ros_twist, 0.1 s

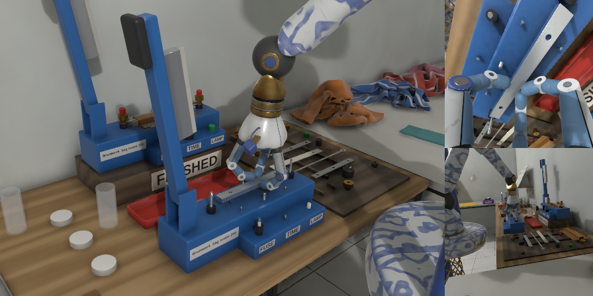R 267 365 86, 1 6 -100, 81 58 4, 13, tips 0 -22 132, 8 8 129, -8 8 130. Base. Camera -494 504 528, 90 -8 -43, -8 -100 3

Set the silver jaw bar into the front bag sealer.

twist: {linear: {x: 0.000, y: 0.001, z: -0.025}, angular: {x: 0.00, y: 0.00, z: 0.00}}
gripper: {position: 0.000}
thumb: {thumb_x: 0.000, thumb_y: 0.000, thumb_z: 0.000}
index: {index_x: 0.010, index_y: -0.010, index_z: 0.000}
middle: {middle_x: 0.000, middle_y: -0.010, middle_z: 0.000}
cmd_vel: {linear: {x: 0.000, y: 0.000}, angular: {z: 0.00}}
